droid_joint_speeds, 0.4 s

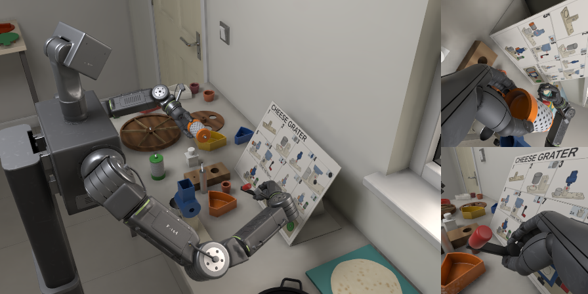R joints 35 36 -36 78 105 -60 -18, 544 -119 131, -31 67 -68, 81 56 17, 16, tips 13 26 104, 18 55 105, 3 55 105, -10 50 103, -23 51 92. L joints 9 52 -10 104 113 -63 82, 473 202 228, -2 -99 17, -50 16 85, 48, tips 13 -8 105, 17 -67 105, 3 -68 105, -10 -63 102, -23 -64 92. Torso joints 830. Base. Camera -56 -1098 1151, 35 73 -59, 89 -45 -2

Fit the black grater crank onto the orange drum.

[0.00, 0.00, 0.00, 0.01, 0.00, 0.00, 0.01, 0.98, 0.000, 0.000, 0.000, 0.000, 0.000, 0.000, 0.000, 0.000, 0.000, 0.000, 0.000, 0.000, 0.000, 0.000, 0.000, -0.01, 0.00, 0.00, 0.01, 0.00, 0.01, 0.00, 0.59, 0.000, 0.000, 0.000, 0.000, 0.000, 0.000, 0.000, 0.000, 0.000, 0.000, 0.000, 0.000, 0.000, 0.000, 0.000, 0.000, -0.157, -0.105, -0.013]
